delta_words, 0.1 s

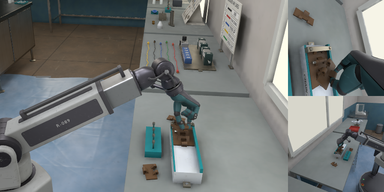R 171 591 967, 3 91 -40, 85 19 49, 0, tips 15 38 121, 16 67 123, 7 33 70, -8 29 64, -17 30 57. Base. Camera 1583, 2 44 90, 100 -4 0

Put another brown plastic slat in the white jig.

R left 3 near 27 cw 9 tipright 3t501508497i501492499m500500501r500500499l501500500 B500500500
